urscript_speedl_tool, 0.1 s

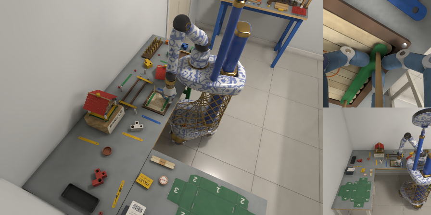R 87 1167 944, 0 100 -1, 91 -1 -42, 17, tips 0 -20 133, 12 9 131, -12 9 131. Base. Camera 1183, 2 80 60, 100 -3 0

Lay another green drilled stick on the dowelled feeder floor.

speedl(in_tool([0.008, -0.003, -0.033, 0.00, 0.00, 0.00]), a=5)
rq_move(219)
set_thumb([0.000, -0.010, 0.001])
set_index([0.009, 0.010, -0.001])
set_middle([0.000, 0.010, 0.000])
set_base([0.000, 0.000, 0.00])
